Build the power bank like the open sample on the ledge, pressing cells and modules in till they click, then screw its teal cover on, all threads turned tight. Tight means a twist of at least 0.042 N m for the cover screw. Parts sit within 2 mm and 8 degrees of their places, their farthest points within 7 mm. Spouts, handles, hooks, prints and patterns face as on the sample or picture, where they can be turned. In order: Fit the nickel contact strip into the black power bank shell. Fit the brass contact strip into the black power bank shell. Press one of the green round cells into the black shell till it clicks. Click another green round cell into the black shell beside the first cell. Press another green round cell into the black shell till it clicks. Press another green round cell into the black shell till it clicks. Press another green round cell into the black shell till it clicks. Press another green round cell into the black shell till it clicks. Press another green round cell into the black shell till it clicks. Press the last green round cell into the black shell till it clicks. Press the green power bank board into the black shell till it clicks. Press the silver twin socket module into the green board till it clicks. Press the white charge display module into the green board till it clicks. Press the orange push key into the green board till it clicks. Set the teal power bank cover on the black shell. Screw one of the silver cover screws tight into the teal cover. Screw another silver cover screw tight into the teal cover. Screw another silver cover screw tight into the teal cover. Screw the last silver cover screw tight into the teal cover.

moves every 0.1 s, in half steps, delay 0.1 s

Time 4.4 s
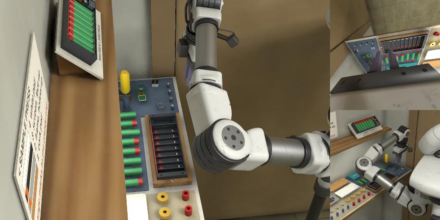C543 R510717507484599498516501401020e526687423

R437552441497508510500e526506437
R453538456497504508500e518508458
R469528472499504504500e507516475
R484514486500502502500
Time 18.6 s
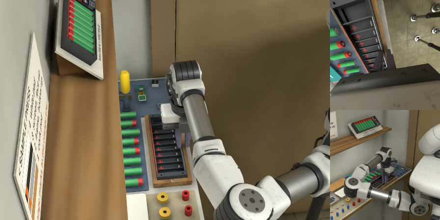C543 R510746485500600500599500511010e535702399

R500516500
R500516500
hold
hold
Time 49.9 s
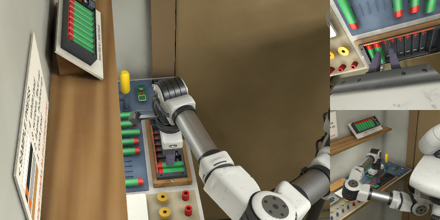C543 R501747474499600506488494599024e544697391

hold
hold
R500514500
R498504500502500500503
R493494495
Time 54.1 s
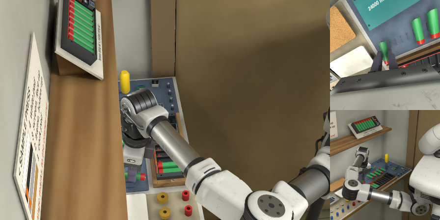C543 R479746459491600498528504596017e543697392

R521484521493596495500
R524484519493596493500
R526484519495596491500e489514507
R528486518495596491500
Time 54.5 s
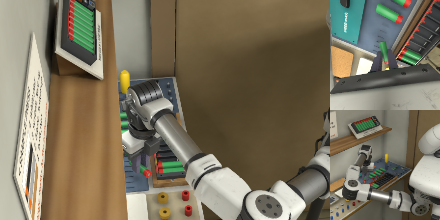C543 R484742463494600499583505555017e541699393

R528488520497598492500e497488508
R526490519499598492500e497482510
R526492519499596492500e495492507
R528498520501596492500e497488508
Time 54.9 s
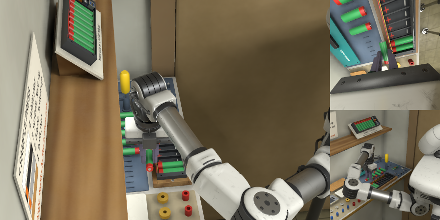C543 R490740468500600500599500489017e540698395

R528500520503598492500e497492506
R528500520503598492500e493504505
R528502520505596493500e495498505
R528504520507596493500e493502507
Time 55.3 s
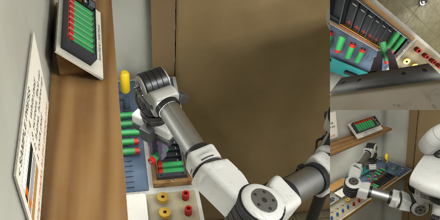C543 R496740472506600501568496427017e539697396

R526506517507590495500e497494506
R522510517507580495500e498496504
R517510512504558497500
R511506507504536499500
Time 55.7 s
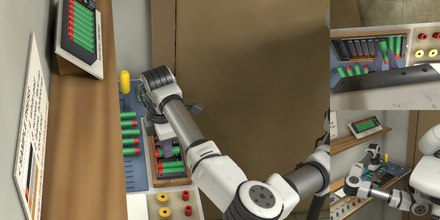C543 R500742475510599501519499402017e538697397

R504504502502516500500
hold
R500500500
R500500500500500500500
hold
R500502500
R500506500
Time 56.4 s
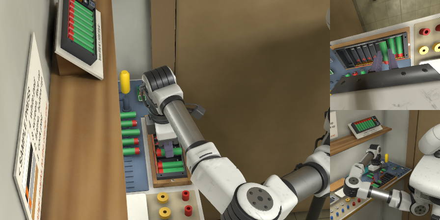C543 R501743475510599501512500401017e538698397

R500514498
R500516498
R500514500
R500510500500500500510
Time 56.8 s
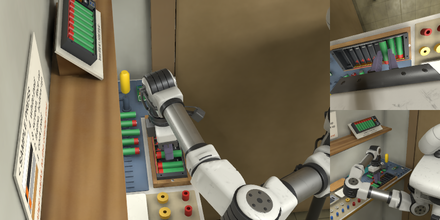C543 R501745475510599501512500401017e538699396

R500506500500502500507
hold
R500500500500500500500
hold
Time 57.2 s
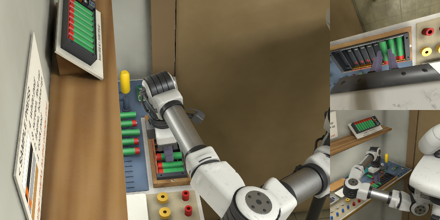C543 R501746475510599501511500401021e538700396

hold
R500498500
R500488500501500504500
R502480502505500509500
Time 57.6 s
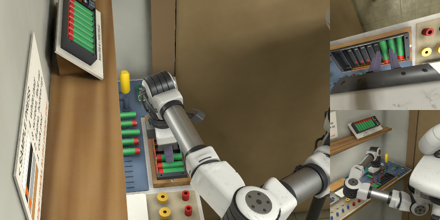C543 R501746475509600501511500401024e538699396

R501482508508500513500
R498492516508500515500
R498500518505500511500
R498504516
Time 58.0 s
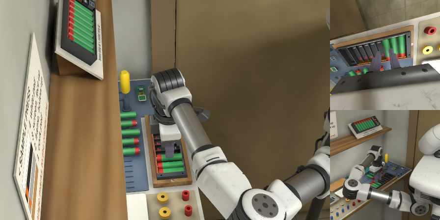C543 R501743478500600506511506401024e540699394

R499506510502498502500
R500510502
R500514498500500500500
R500516500
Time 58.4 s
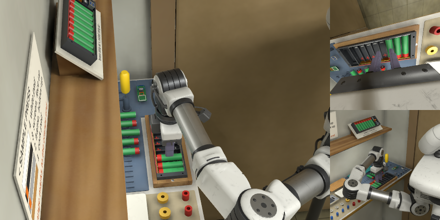C543 R500745479499600506512506401024e539700395

R500518500
R500522500
R500522500
R500522500
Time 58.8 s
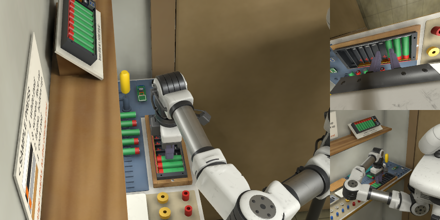C543 R500747479499600506511506401024e539700395

hold
hold
R500512502
R498502504502500500503
R491492509
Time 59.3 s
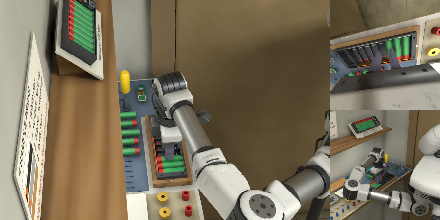C543 R500747479499600505511505401024e539700395

R480484518500500502500
R462480531498502504500
R446484543495504505500
R431494553495504507500
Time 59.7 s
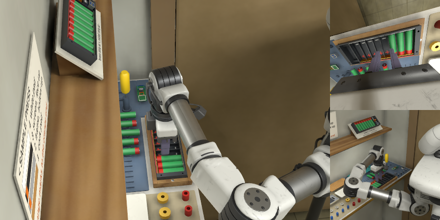C543 R495744483498600505510505401027e534698402

R424502561495502509500
R421512562495502509500
R428518559495502509500
R446516543495502507500
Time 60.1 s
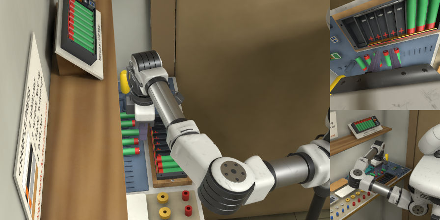C543 R479745496493600501508501400027e524697418

R466508528
R482502512
hold
hold
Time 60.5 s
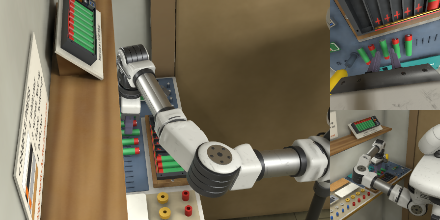C543 R473746501490600499508499400027e522697423

hold
R500504500
R500510500
R500516500
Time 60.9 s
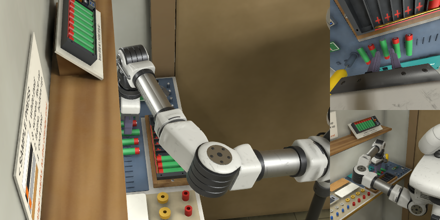C543 R473747501490599499508500400027e522697423

R500520500
R500518498
R500512498
hold
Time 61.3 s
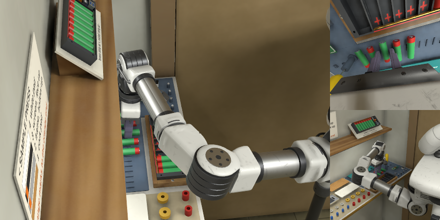C543 R473751500490599499508500400027e522699422

hold
R500500502500500500483
hold
hold
hold
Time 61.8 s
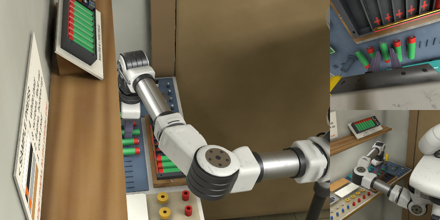C543 R473751501490599499508500400017e522699423

hold
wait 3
R500494500
R500486500
R502478498
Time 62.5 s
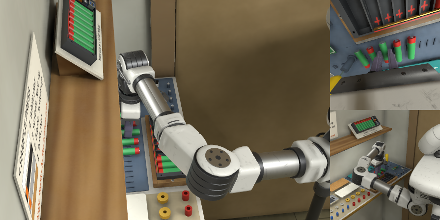C543 R473750501490599499508500400017e522698423

R504474497
R515472490
R529472482500498502500
R540472469
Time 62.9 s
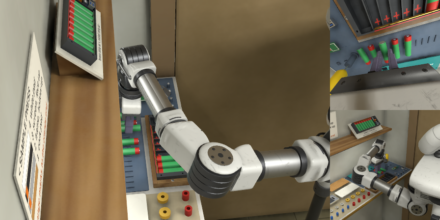C543 R475745499490599499508500400017e524695420

R550476456500496498500
R565486448
R576498443
R578506446498498500500
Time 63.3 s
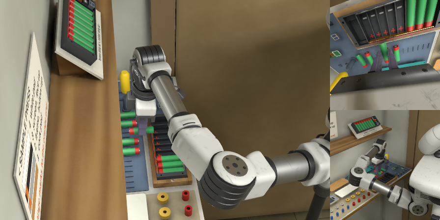C543 R486741490490599499510500400017e531693407

R569510450
R549508466
R529506480500498498500
R513502492
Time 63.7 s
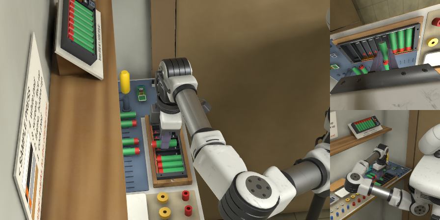C543 R499742481489599498511499401017e538693398

hold
hold
hold
R500504500
R500508500
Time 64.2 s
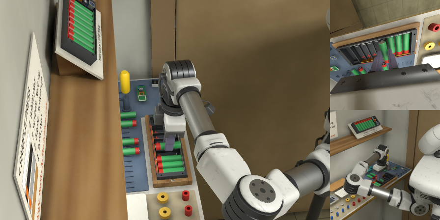C543 R500742481490599498512499401017e538694398

R500514500
R500516500
R502514500
R500510500500500500510
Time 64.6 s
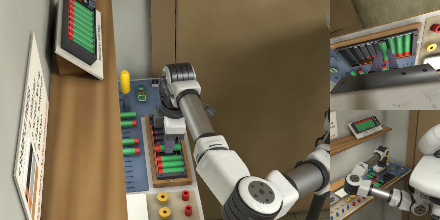C543 R500745481490599498512499401017e538695398

R500506500500500500507
hold
hold
hold
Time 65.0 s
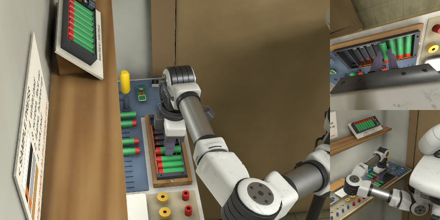C543 R500746481490599498511499401027e538695398

hold
R500498500
R500490500504500497500
R500480500507500491500
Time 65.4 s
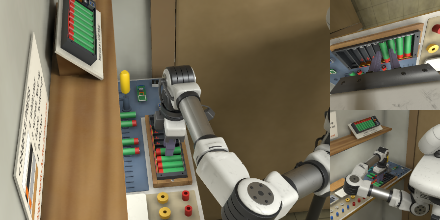C543 R500746481490600498511499401024e538695398

R499482506509500489500
R498492516509500489500
R498500518507500491500
R498504516505500495500
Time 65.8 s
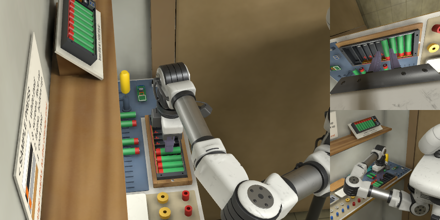C543 R500743483498600505512505401024e537697398

R501508510
R499510504
R500514500
R500516500
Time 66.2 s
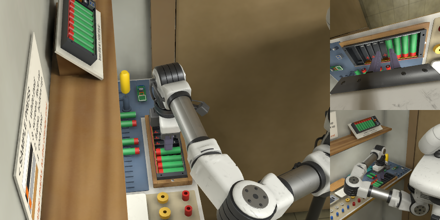C543 R500745484499600506512506401024e536699399

R500518500
R500522500
R500522500
R500522500
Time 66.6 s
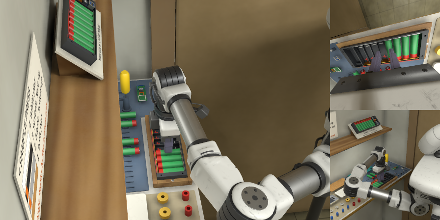C543 R500747484499600506512506401024e536699399

hold
hold
R500514500
R498506500500500498503
R492496499500500500500
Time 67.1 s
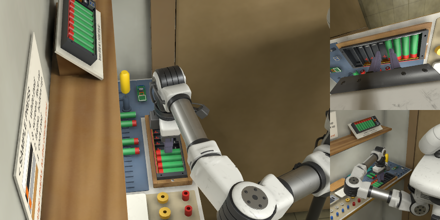C543 R500747484499600506512506401024e536699399

R484486500
R466482500499500504500
R448486497497500506500
R434494497493500507500
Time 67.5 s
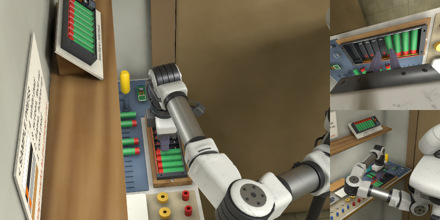C543 R495744484498600505512505401024e534698401

R428500497493500509500
R424508498493500509500
R426516496495500509500
R446516499495500507500
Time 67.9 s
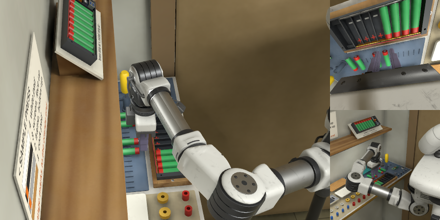C543 R480745483493600500512501401027e530697407

R468510498
R486502500
hold
R500502500
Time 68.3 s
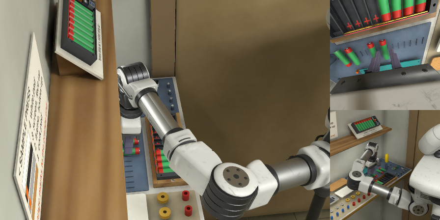C543 R473746483490600498512500401027e529698409

hold
R500500500
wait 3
R500504500
R500508500
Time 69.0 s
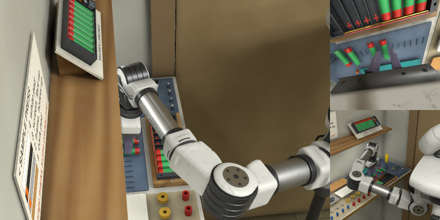C543 R473747483490599498512500401027e529698409

R500516500
R500520500
R500518500
R500510500
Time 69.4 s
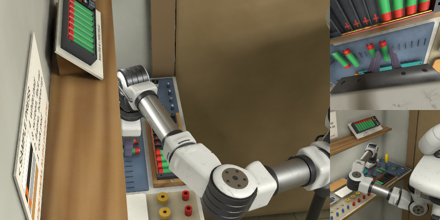C543 R473750483490600498512500401027e529699409

R500504500
hold
R500500500500500500482
hold
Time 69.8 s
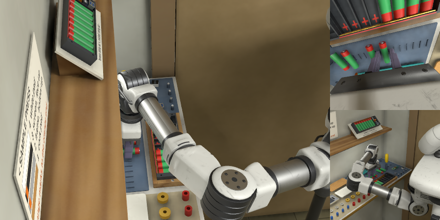C543 R473751483490599498512500401027e529700409

hold
hold
hold
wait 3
R500492500
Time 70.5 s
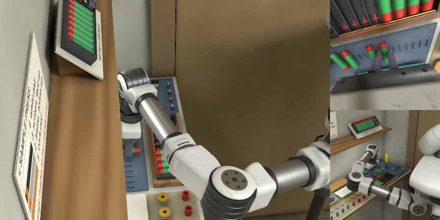C543 R473751483490600498512500401017e529700409

R500486500
R502480498500496502500
R504478499502488502500
R512482498504466501500
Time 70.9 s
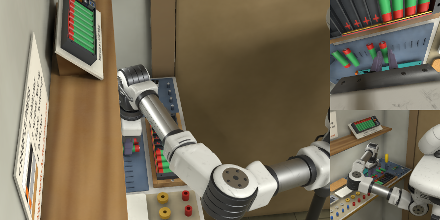C543 R474747483489599498515500401017e529697409

R519488496506442499500
R522488499508420499500
R524486501508408497500
R526486503509404495500
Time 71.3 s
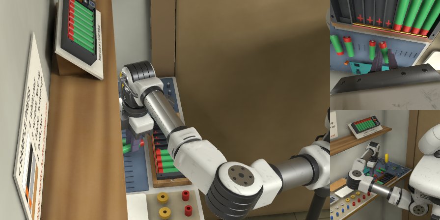C543 R478744483491600498563504422017e531694408

R526486503509404493500
R526486503507402493500
R526486503505402493500
R528488506505402493500
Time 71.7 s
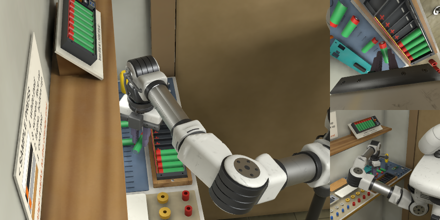C543 R483741483496600498598503481017e533688408

R528490506503402494500e502498496
R530494504503402494500e501504496
R530500504501402492500e506492497
R528500504499402492500e502500496
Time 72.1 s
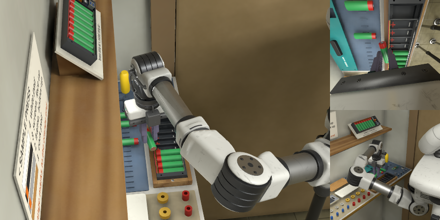C543 R489740484502600499587499549017e534687407

R528500506497402494500e501504496
R529502506497404494500e502498496
R530504504497404494500e503504494
R526506503495408493500e503502494
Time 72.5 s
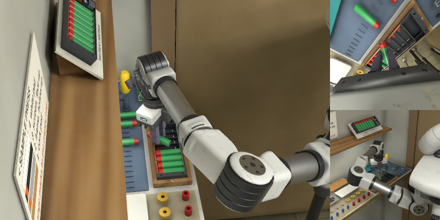C543 R495741485506600500535498594017e534687406

R524510503495418493500
R518508502497442496500
R510508501498464498500e500504498
R504504501498484498500e496514498
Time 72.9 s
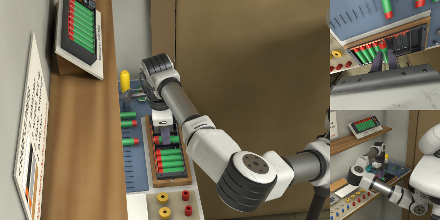C543 R499742486510600501491500600017e535686406

hold
R500498500500500500500
R500500500
hold
R500504500
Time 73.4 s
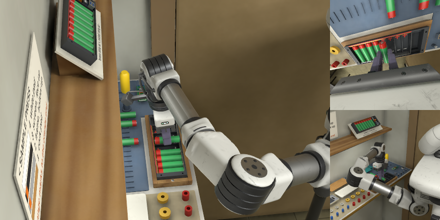C543 R499743486510600501489500599017e535687406

R500506500
R500512500
R500516500
R500516500500498500500
